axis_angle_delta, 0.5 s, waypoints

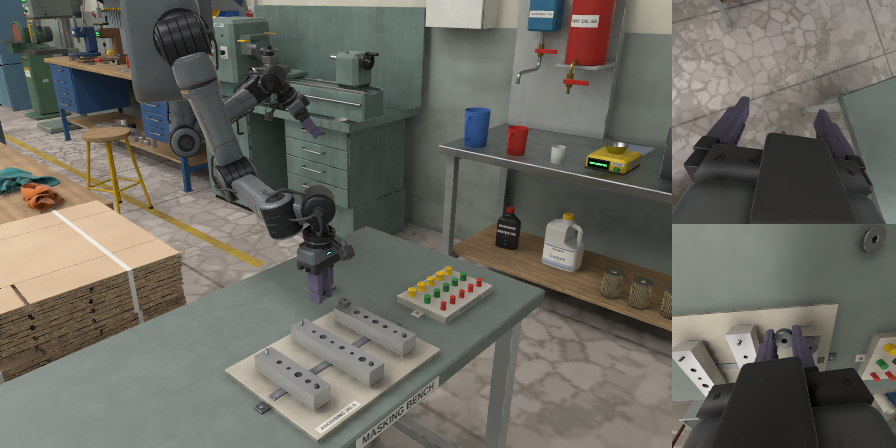R 262 -549 903, 1 0 -100, 81 58 1, 24. L 430 202 1084, 57 0 -82, 0 -100 0, 94. Base. Camera 11 -1596 1526, 24 89 -39, 96 -27 -2

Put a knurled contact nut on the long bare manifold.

right position: -5.5 -5.5 0.0; rotation: -0.03 0.03 1.00 12.6; gripper: 0.0
left position: 0.0 0.0 -0.1
base: 0.0 0.0 0.0
